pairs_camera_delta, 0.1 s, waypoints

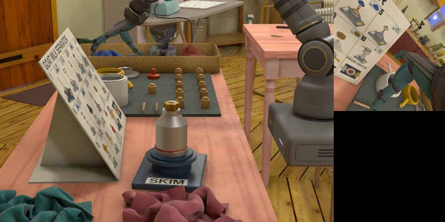R -142 -154 1593, 3 96 29, -99 -2 16, 81, tips 13 -31 89, 18 110 90, 3 111 91. Base. Camera 1343, 0 -95 -31

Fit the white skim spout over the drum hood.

position x=-23 y=-2 z=+95 rotation rx=+0.6 ry=+10.8 rz=+3.5 thumb thumb_x=+0 thumb_y=+0 thumb_z=+0 index index_x=+0 index_y=+0 index_z=+0 middle middle_x=+0 middle_y=+0 middle_z=+0 | base forward=+0 left=+0 turn_left=+0.0
